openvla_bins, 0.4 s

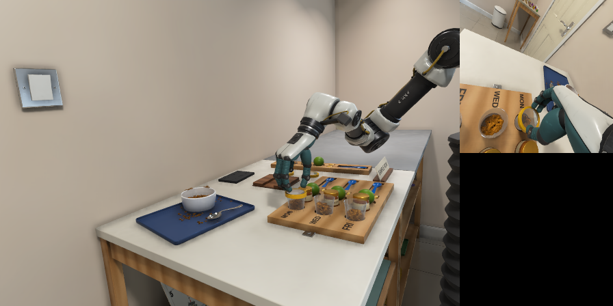R 173 84 760, 7 98 18, -92 13 -37, 34, tips 15 22 124, 24 72 125, 6 71 125, -10 40 66, -21 39 60. Base. Camera 316, -7 -98 -18

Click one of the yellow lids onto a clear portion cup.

128 128 128 128 128 128 72 128 129 128 128 126 128 128 126 128 128 128 128 128 128 128 128 128 128
